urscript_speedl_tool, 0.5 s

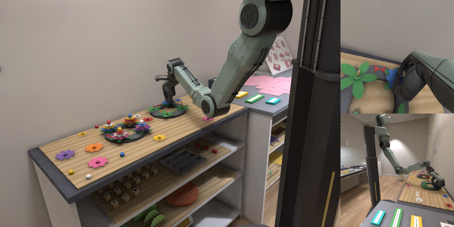R -39 478 1390, 0 100 0, -25 0 97, 2, tips 23 40 128, 24 69 131, 8 54 76, -13 52 67. Base. Camera 514, -2 37 93, 100 6 0

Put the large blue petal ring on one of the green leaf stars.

speedl(in_tool([0.000, -0.001, 0.001, 0.00, 0.00, 0.00]), a=5)
rq_move(242)
set_thumb([0.001, -0.017, 0.004])
set_index([-0.003, 0.017, 0.004])
set_middle([0.000, -0.001, 0.004])
set_ring([0.000, -0.002, 0.004])
set_base([0.000, 0.000, 0.000])
